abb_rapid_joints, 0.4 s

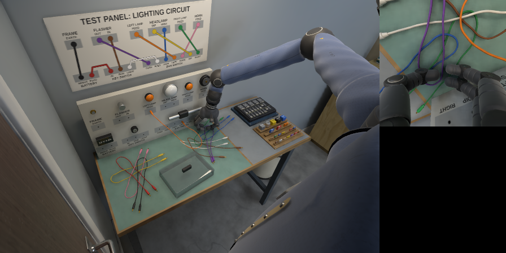R joints 89 51 -121 90 -51 -2 75, 791 -434 16, 11 7 -99, 59 80 12, 10, tips 0 -18 158, 15 15 159, -15 15 160. Torso joints 881. Base. Camera 110 247 912, 57 -47 -68, -62 -79 3
MoveAbsJ [89.2,51.3,-121.3,90.0,-50.8,-1.7,75.3], vmax, fine, tool0;
g_MoveTo 10.1;
Set_thumb [0.0,-17.7,157.9];
Set_index [15.2,15.1,159.5];
Set_middle [-15.2,14.9,159.6];
Set_torso [880.5];
Set_base [0.0,0.0,0.0];

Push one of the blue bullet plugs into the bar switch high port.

MoveAbsJ [87.9,51.3,-120.9,89.1,-49.5,-1.1,74.6], vmax, fine, tool0;
g_MoveTo 5.2;
Set_thumb [0.0,-14.3,158.2];
Set_index [15.2,12.6,159.7];
Set_middle [-15.2,12.6,158.8];
